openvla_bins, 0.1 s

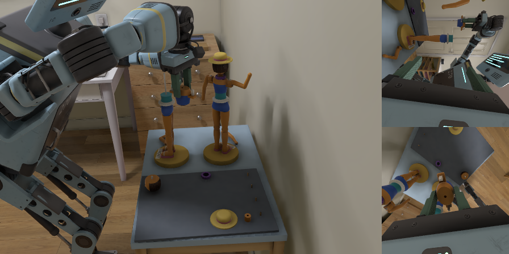R -25 -110 1026, 6 87 49, -59 42 -69, 41. L -77 -218 1416, -15 54 -83, -27 -83 -50, 110. Base. Camera 741, -5 -87 -49

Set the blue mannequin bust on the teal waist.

125 119 130 128 105 115 90 128 128 128 128 128 128 255 128 128 128
